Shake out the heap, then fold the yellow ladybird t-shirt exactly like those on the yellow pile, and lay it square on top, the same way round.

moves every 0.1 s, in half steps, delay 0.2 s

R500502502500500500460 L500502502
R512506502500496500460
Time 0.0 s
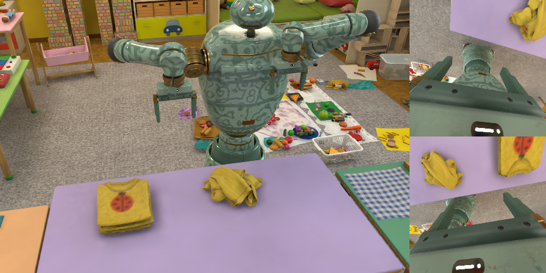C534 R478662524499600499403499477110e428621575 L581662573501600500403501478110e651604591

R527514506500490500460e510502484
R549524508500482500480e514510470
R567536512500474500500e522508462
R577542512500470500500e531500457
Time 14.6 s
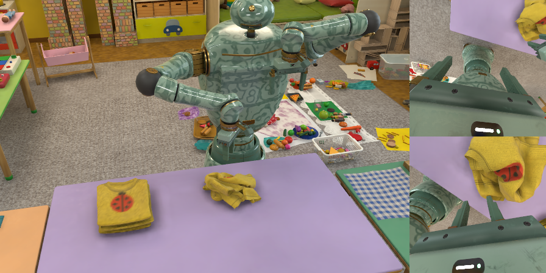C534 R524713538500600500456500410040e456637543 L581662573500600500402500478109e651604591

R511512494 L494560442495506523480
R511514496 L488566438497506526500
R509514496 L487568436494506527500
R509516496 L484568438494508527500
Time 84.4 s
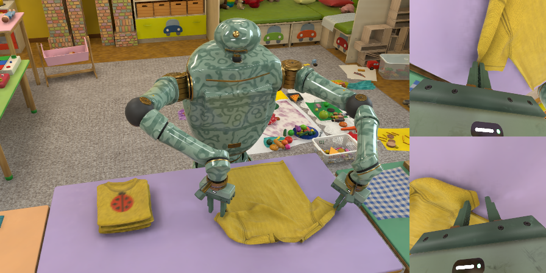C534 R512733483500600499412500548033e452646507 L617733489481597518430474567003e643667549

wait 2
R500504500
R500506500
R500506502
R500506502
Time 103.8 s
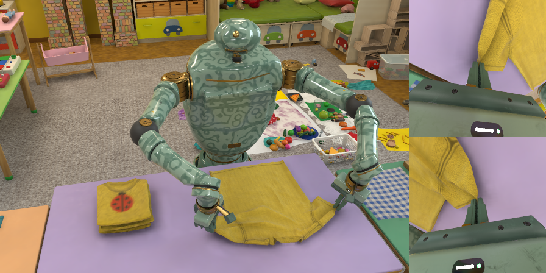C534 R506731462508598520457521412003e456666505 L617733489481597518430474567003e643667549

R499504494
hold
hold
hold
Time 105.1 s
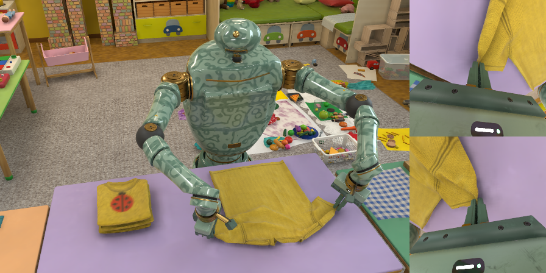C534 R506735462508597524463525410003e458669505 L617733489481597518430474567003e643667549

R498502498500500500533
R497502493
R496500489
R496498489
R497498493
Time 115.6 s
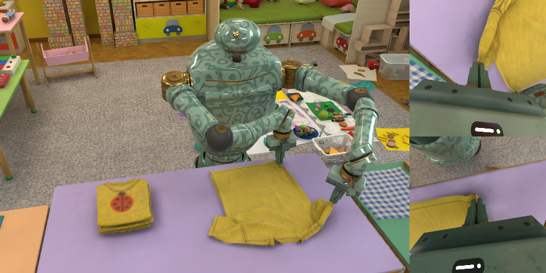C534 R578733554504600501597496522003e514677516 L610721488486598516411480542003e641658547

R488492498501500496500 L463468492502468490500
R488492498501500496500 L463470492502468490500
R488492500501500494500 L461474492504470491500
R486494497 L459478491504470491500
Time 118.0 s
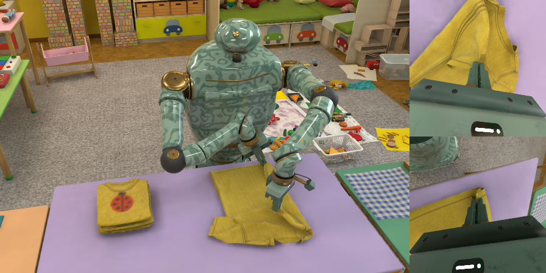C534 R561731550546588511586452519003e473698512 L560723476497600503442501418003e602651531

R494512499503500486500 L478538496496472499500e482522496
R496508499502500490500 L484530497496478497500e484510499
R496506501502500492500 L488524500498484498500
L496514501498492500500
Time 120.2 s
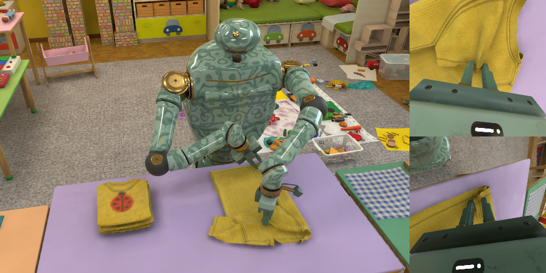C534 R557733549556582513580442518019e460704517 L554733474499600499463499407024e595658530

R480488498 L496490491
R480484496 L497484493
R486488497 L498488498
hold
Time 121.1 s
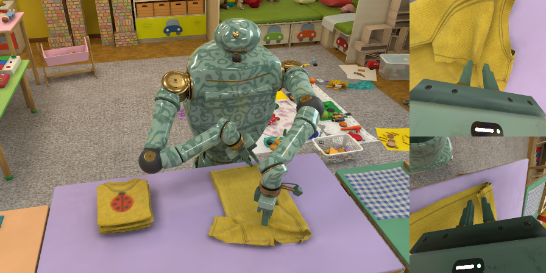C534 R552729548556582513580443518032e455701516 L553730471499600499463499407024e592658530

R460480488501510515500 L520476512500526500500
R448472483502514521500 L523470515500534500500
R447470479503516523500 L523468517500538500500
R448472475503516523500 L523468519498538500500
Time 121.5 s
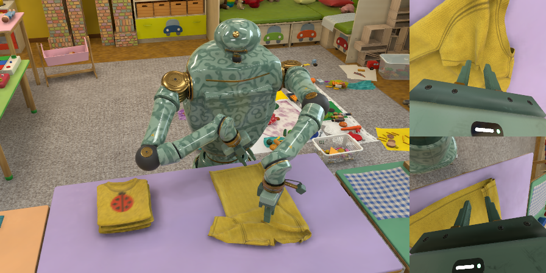C534 R544725545549587509586450511033e452692512 L556725474499600499447499415030e599654530

R449474471503516523500 L523472519498538498500
R450476473503516523500 L520474521500538498500
R450478475501516523500 L520476521500538500500
R448480475501518523500 L520480521500538500500
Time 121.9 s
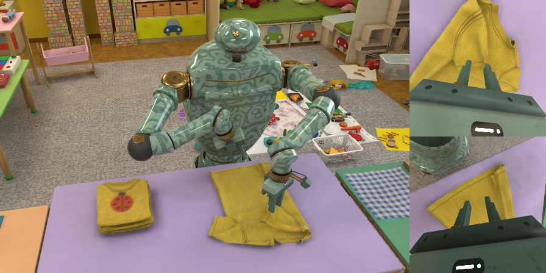C534 R535719540537592507593462501033e449682510 L560720477500600499428499431030e605651532

R452486474502518521500 L518484522500538500500
R455492472504520519500 L514486521502538500500
R457496469503524517500 L514488523500538498500e523486509
R461496463501530513500 L513490525500538498500e524486511
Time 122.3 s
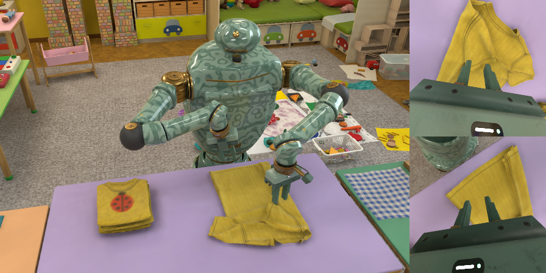C534 R524715535524597504597477488033e444670509 L564715481499600499411499454030e613648534

R461498459502532509500 L513492527500538500500e528490512
R462498455502534509500 L511494527500538500500
R463498451502534509500 L512494529500536500500
R466498448500532508500 L512492531500536500500
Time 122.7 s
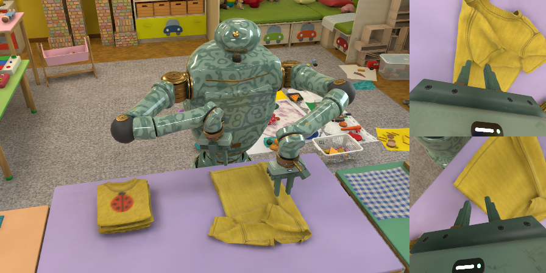C534 R516714526517599502593485467033e437665512 L567713487499600499402499481030e618647536

R468498446500532508500 L510492533500538500500
R468498446500534510500 L508496532500538498500
R470500447502534511500 L506498532500538498500
R474500448502534509500 L504496531500538500500
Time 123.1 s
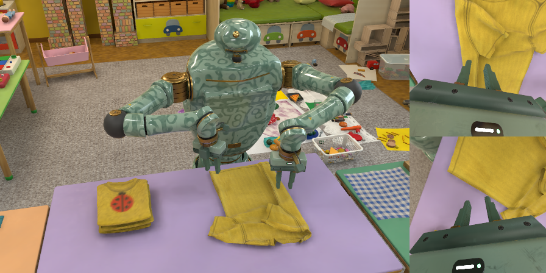C534 R507713514510600500581492442033e430661516 L570711494500600499401500512030e626647539

R480500449500532508500 L504498531502536500500
R483500452500532508500 L501498533500538500500
R487502456500532508500 L500500531500538500500
R492500460500532508500 L496500530500538498500
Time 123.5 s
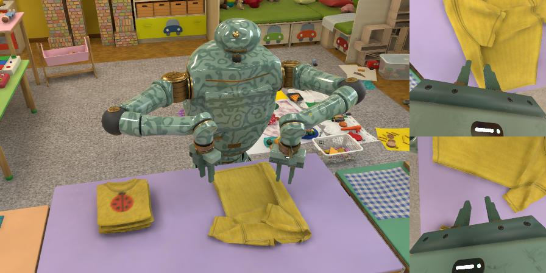C534 R503713503504600500565497424033e430659516 L570710500499600499408500540030e630648541

R496502460499528504500 L492502529500538498500
R498504461500524502500 L490502529500538500500
R499504463500522500500 L486502528500536500500
R501504464500522500500 L484502527500538500500
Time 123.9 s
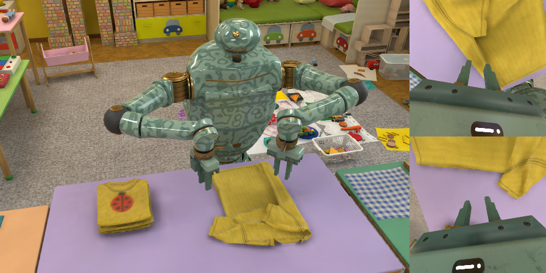C534 R501713494500600500547500412033e432658515 L569710506500600499423500564030e632649542

R499506463498522500500 L480504527500538500500
R500506461498522500500 L478504526500538500500
R501506464500522500500 L476504526500536500500
R503508464500522500500 L476506528500538500500
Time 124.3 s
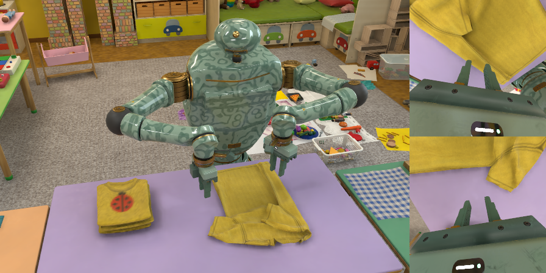C534 R501714486501600500532500405033e434658513 L565710512499600499444501583030e631651541

R503510466498522500500 L474506525500538500500
R503510468498522500500 L470504524500538500500
R502508470500522500500 L470504524500538500500
R502508470500522500500 L470506526500538500500
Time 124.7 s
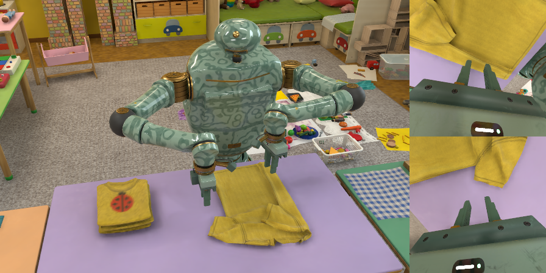C534 R502715478501600500516500401033e437658512 L559711517499600499469501595030e629653539

R503510474500522500500 L470506524500536500500
R503510476500522500500 L469506522498536500500
R503508478498522500500 L469506522498538500500e474514488
R504508482498520502500 L469506522500538500500
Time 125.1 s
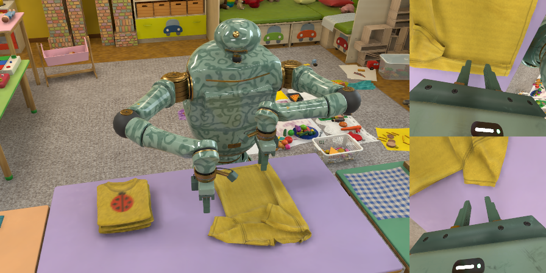C534 R502717472501600501500501400033e441659510 L553712522499600499496501600030e624655537

R505508487500514502500 L469506522500538500500
R505508487500512500500 L467508520500538500500
R504508489500510500500 L464508517500538500500
R504508489500508500500 L462508517500538500500
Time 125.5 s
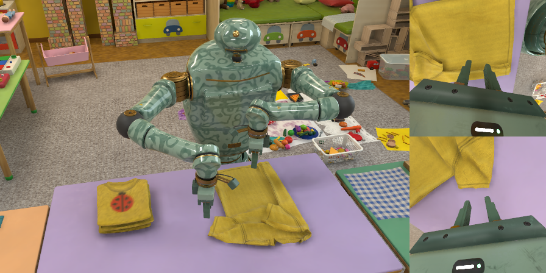C534 R503718469500600500488500401033e443659509 L546713526499600499525501597030e619659535

R504508491498508500500 L460508514500538500500
R504508491498510500500 L458508514498538500500
R506508493500508500500 L456510515498536500500
R506508493500508500500 L456512515500536500500e457520491
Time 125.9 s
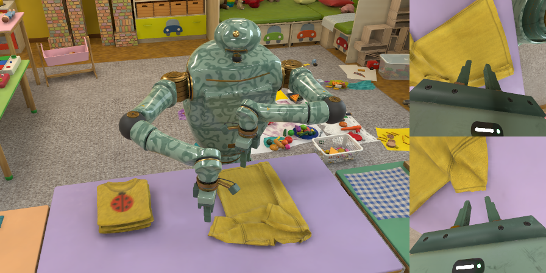C534 R504720466500600500481500402033e445660508 L538714529500600499551501586030e610662532

R506510493500510500500 L454512513500538500500e455524493
R506510493500510500500 L454514513500538500500
R506510493500508500500 L452516517500538500500
R505512495498508500500 L452518517500538502500
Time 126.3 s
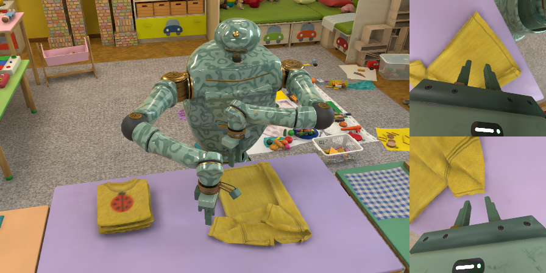C534 R505721465500600500476500403033e447660507 L529716532500600499570500571030e603666531

R506516493498508500500 L452520517498538502500
R506516493500508500500 L451524518498538500500
R507520495500506500500 L451536520500538500500
R507524495500506500500 L451546520500536500500
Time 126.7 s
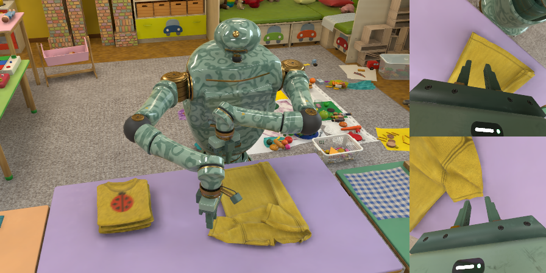C534 R507724463500600500469500405033e449662506 L518721536500600499589500545030e590672531

R505522495 L458544516498528502500
R502518498500502500500 L469534512498520502500e471534510
R502510500 L484520507500512500500
L495508503500504500500
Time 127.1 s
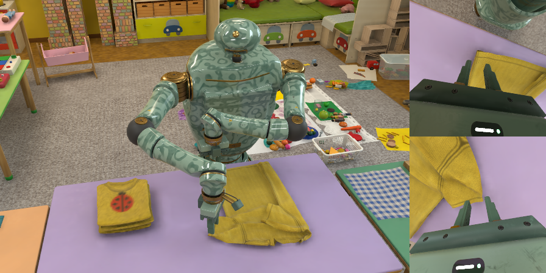C534 R508728462500600500466500406033e451664506 L510728539500600499597500526030e582679533

hold
hold
R498508498500504500500 L502506502
R499516496500508500500 L501512504
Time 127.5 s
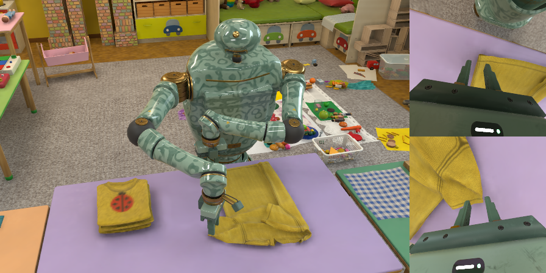C534 R508729462500600500466500406033e451664506 L508730539500600499597500523030e580682534

R499518494500508500500 L501516506
R499518494500508500500 L501516506
R499518496498508500500 L501514506
R499518496498508500500 L501514506
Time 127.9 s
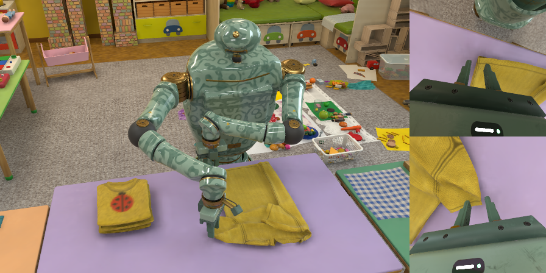C534 R508732461500600500461500408033e452666506 L508732540500600499597500523030e580684534

hold
R500504500
L500502500
hold
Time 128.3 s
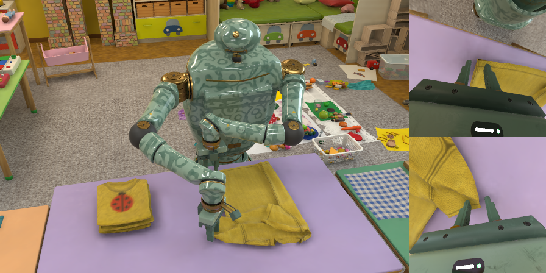C534 R507734460500600500457500409033e453667506 L508734541500600499597500523030e580685534

hold
R500504500
R500506500
R500506502
R500506502
hold
R500506500
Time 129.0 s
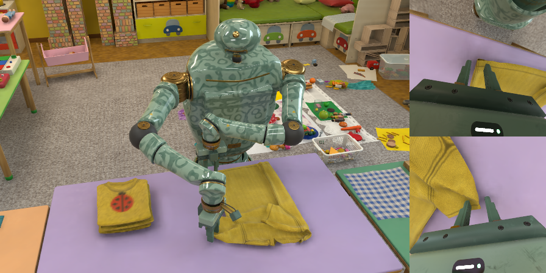C534 R507735460500600500458500409033e453668506 L508734541500600499597500523030e580685534

R502506500
R502506500
R500504500
R500506502
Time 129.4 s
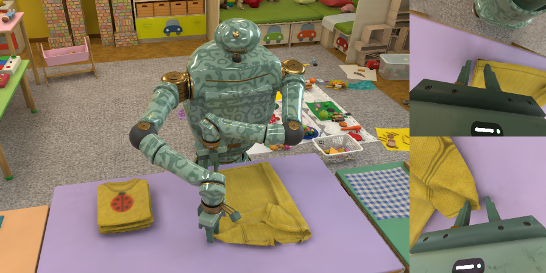C534 R508736460500600500458500409033e453668506 L508734541500600499597500523030e580685534

R500506502
R500506500
R500502500
hold
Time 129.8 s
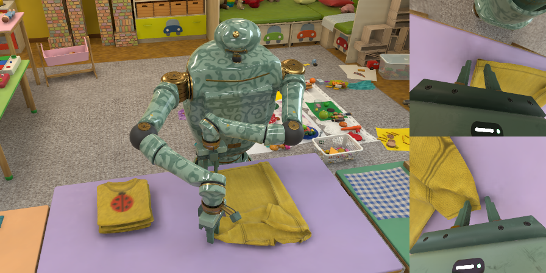C534 R508737460500600500458500409033e453669506 L508734541500600499597500523030e580685534

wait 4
R500502502
R501502506
R504504509
R504504509
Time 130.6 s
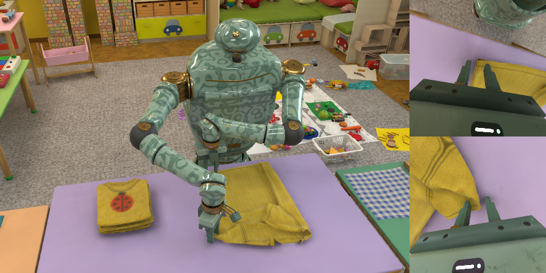C534 R508736460500600500457500409032e453668506 L508734541500600499597500523030e580685534

R504502509
hold
hold
hold
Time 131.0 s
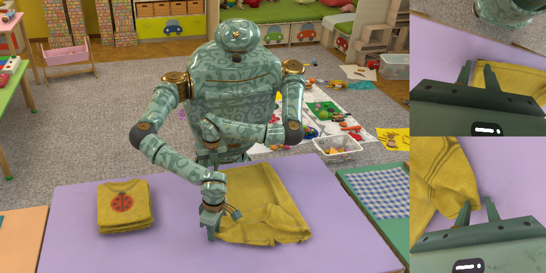C534 R508736462500600500458500409032e452668506 L508734541500600499597500523030e580685534

R500504500500500500468
hold
hold
hold
hold
